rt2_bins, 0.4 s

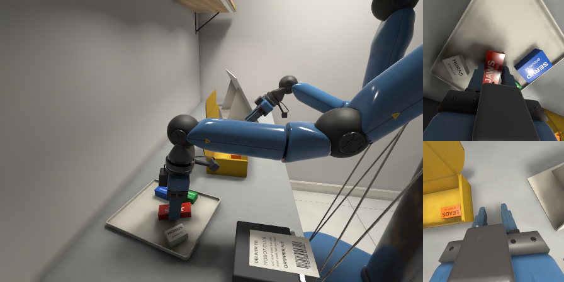R 491 -278 98, 67 0 -74, 0 -100 0, 34. L 674 234 24, 17 5 -98, 31 -95 0, 40. Base. Camera 502 624 423, 16 -89 -44, -98 -18 0

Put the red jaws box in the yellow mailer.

0 128 128 128 128 128 128 162 128 128 131 128 128 128 255 128 128 128
